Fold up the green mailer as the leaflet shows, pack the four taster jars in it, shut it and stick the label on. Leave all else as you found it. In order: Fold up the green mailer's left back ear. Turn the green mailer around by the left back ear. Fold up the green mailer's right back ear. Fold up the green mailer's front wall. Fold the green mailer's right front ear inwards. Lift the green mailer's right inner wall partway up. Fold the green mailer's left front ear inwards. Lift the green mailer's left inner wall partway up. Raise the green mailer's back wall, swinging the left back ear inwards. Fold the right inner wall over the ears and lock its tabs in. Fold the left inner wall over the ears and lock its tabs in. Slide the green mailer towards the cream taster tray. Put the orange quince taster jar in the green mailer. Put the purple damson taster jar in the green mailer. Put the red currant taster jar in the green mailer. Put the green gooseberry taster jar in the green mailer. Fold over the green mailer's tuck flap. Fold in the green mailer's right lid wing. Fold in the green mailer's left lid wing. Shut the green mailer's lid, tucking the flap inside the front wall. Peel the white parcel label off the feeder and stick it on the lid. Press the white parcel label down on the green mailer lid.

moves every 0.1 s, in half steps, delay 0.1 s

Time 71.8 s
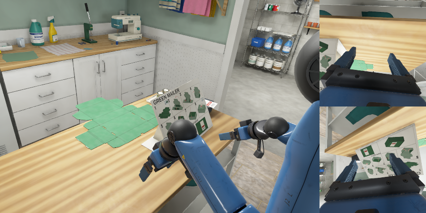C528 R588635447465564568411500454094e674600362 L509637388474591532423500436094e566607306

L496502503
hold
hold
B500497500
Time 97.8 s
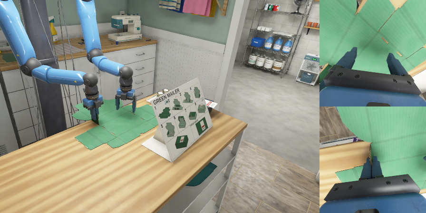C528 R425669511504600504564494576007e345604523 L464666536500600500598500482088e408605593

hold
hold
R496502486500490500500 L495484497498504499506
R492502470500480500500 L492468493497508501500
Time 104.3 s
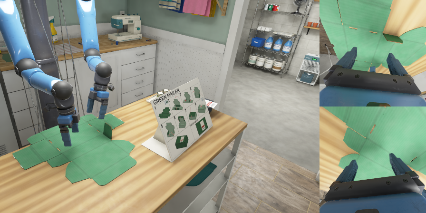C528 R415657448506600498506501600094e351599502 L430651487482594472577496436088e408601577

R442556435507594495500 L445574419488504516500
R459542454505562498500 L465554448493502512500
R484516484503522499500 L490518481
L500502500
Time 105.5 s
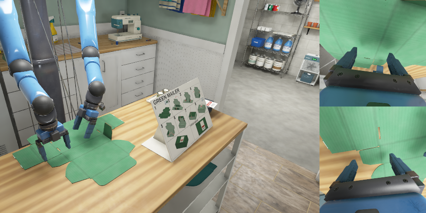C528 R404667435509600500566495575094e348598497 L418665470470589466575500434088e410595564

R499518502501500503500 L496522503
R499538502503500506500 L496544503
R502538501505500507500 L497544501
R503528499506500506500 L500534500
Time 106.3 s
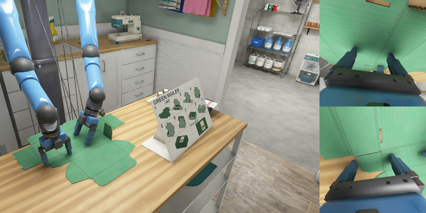C528 R404676436504600504566495575094e352594492 L418674470470589465575500434088e411592560

R511508501 L500536504
R511508501
R509504500501500498500 L498536503
R509502500498500495500
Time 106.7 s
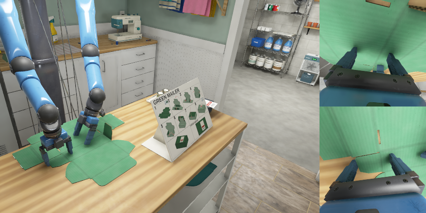C528 R405676437503600503566496575094e353594492 L418674470470589465575500434088e412591559

R509498500496500491500
R509492500492502486500
R509490500488502484500
R511488501489500482500
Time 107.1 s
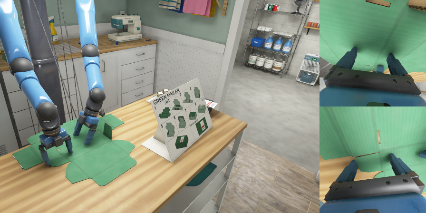C528 R405675437509600497566496575094e349598496 L418674470470589465575500434088e411592559

R511482504492502482500
R515476506494502483492
R517472510502500485500
R521470512511500488472
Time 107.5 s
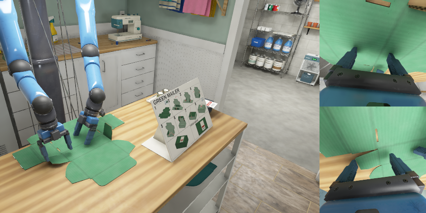C528 R405670438521597488566495575094e342602504 L418674470470589465575500434088e412591559

R523472515519500487500
R529478521524498486460
R529488518525498489474
R527498517524498490473
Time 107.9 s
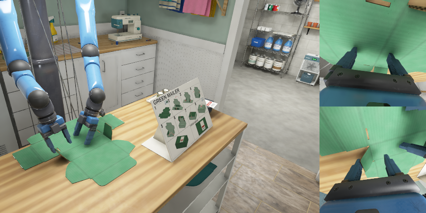C528 R408662442529596498565482574057e341602504 L418674470470589465575500434088e412591559

R526510519523498488500
R526518519522498489496
R528526520520498493500
R528534523518498496500
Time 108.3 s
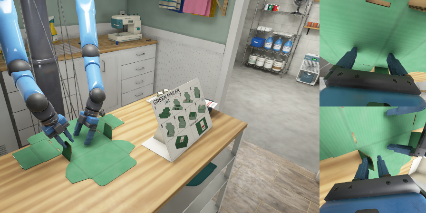C528 R413663447536592514561465571028e343601500 L418674470469589465575500434088e412591559

R526538519514496499500
R521532512508496502506
R508502498498500503500
R494468485487504502516
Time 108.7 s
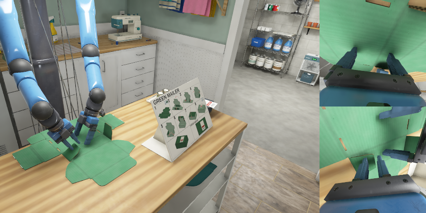C528 R418669452537590524559457568028e347599497 L418674470470589465575500434088e411592559

R479444481482504504500
R461436483478500506540
R436444503469474503540
R417462529462444502536
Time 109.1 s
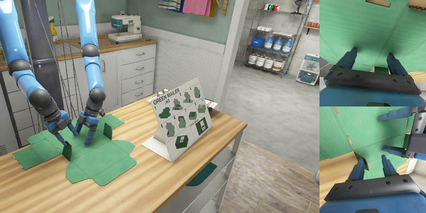C528 R413657450535593511561468572058e342602504 L418674470469589465575500434088e412591559

R419488551463424504500
R433512561466416511500
R442526566468414516500
R448532567470414517500
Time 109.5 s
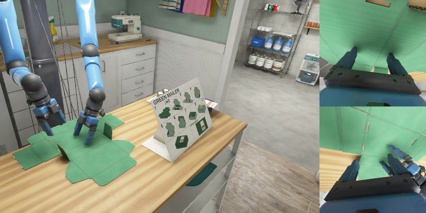C528 R395653461529596501516494599084e328607520 L418674470470589465575500434088e412591559

R454540570478416520500
R456548574485418526500
R465560574494422531500
R475564569500430532500
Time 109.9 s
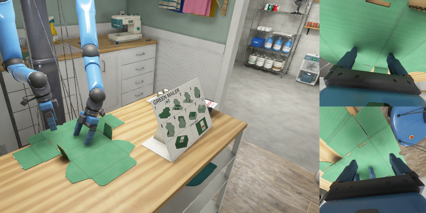C528 R384661479515599497452510587094e316607532 L418674470469589465575500434088e412591559

R489542540503458520500
R500516509503486506500
hold
hold
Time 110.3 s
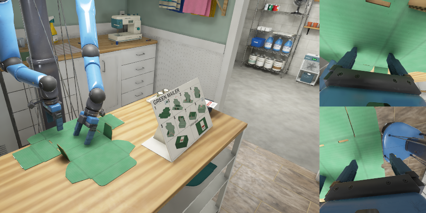C528 R380669489500600499425501566094e314607532 L418674470470589465575500434088e411591559

hold
hold
R508504491
R509506489
hold
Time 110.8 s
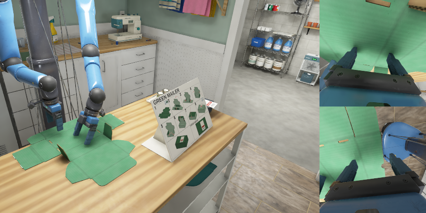C528 R380669489500600499425501566094e314607532 L418674470470589465575500434088e412591559

hold
R506504494500500500500
R507514492497500496500
R509526491494500494500
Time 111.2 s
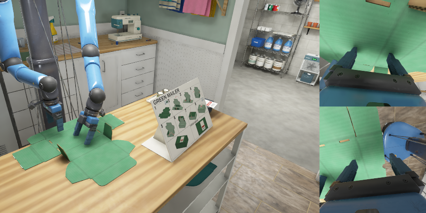C528 R381670488501600499425502566094e314607532 L418674470470589465575500434088e411591559

R509528491496500495500
R507524492
R505520491
R508516491
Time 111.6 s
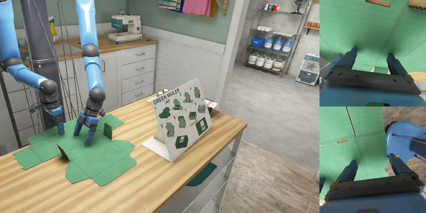C528 R382675488504600496425505566094e313607533 L418674470470589465575500434088e411591559

R510510490
R512506486
R512504486 L497536505
R513502485
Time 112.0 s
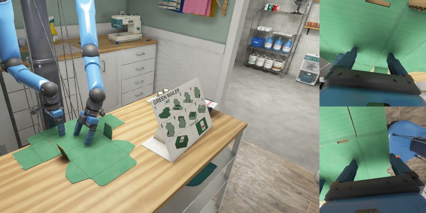C528 R382676487503600497425505566094e315607532 L418674470470589465575500434088e412591559

R514498483502500497500
R514494483505500491500 L494536506
R515490486510500487500
R514488487513502485500
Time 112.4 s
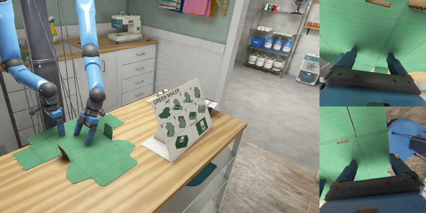C528 R383676486506600501425504566094e316607531 L418674470470589465576500435088e412591559

R515484486513502485500
R515482486512502484500
R516478484509502484500
R518476480504502484500
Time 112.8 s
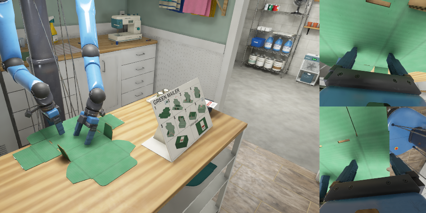C528 R383672486515598512426504567094e316607532 L418674470470589465576500435088e412591559

R519472479498504483500
R523470476493506480500
R525468473489506478500
R529468468487508479500
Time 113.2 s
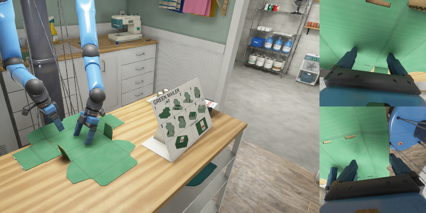C528 R385666484526596511428512568094e315607534 L418674470470589465576500435088e412591559

R532474463490508481500
R536482461492506482500
R538488462496504486500 L494536506
R538492462503502490500 L495536504
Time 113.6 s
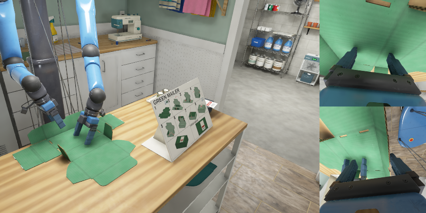C528 R390660479538592504432525569094e315607535 L418674470470589465576500435088e412591559

R539498460509502491500
R541504459514500492500
R541514459515498494500
R538520462511498497500
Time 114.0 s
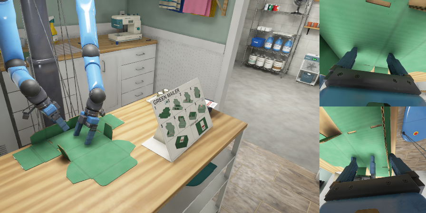C528 R398659472544589512434523571094e322607528 L418674470470589465576500435088e412591559

R532526468508498502500
R524524474504496505500
R509508489498498503500
R491490504493502501500
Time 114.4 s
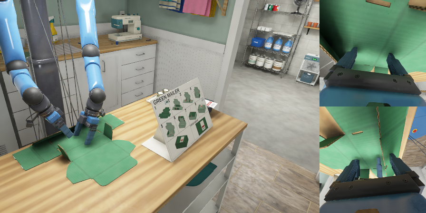C528 R403663468541589518432517571094e329607518 L418674470470589465576500435088e412591559

R474482518484502505500
R459486528478502511500
R439502523479502513500
R425514511481500514500
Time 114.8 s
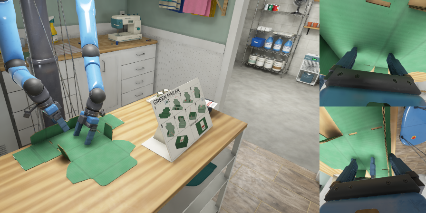C528 R395659473537593506432523570094e322607527 L418674470470589465576500435088e412591559

R449514501487500511500
hold
hold
hold
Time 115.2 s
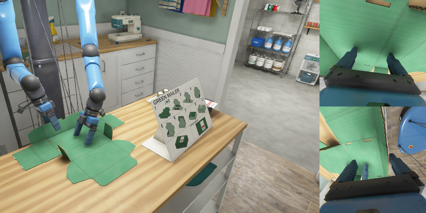C528 R386661475531595498431524568094e315607535 L418674470470589465576500435088e412591559

hold
R467518456502496505486
R433532419501494507470
R434538410502496505500 L495536504
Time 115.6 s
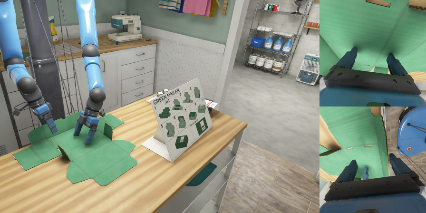C528 R381663469529596499429523567094e316607534 L418674470470589465576500435088e412591559

R448538418503498506460
R480524438503500502472
R512508458506502497482
R536496472508500498500
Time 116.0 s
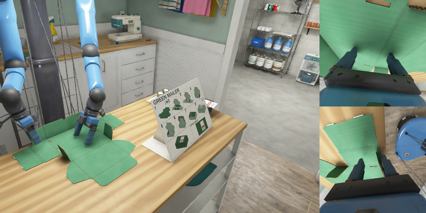C528 R372669455528596502428520566046e322607526 L418674470470589465576500435088e412591559

R555488480508500498500
R571488501509500496500
R580494522507500495500
R570506544
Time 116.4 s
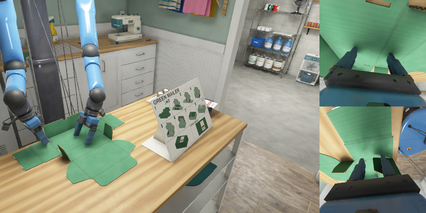C528 R384666454531595507428518567046e327607519 L418674470470589465576500435088e412591559

R549520560503500499500
R517530564
R494530552501500498504
R500514496500500500500
